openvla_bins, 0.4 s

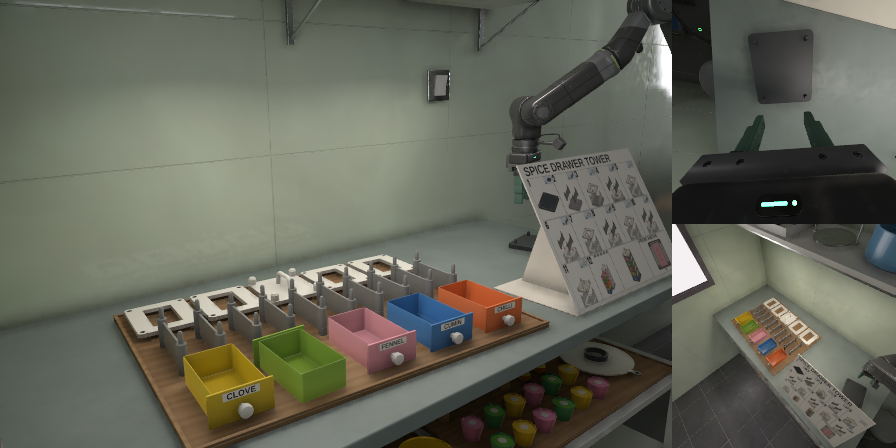R 496 -71 1425, 3 97 23, -62 20 -76, 56. Base. Camera 410, -3 -97 -24

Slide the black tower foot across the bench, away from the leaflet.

127 136 131 129 132 131 130 128 128 128
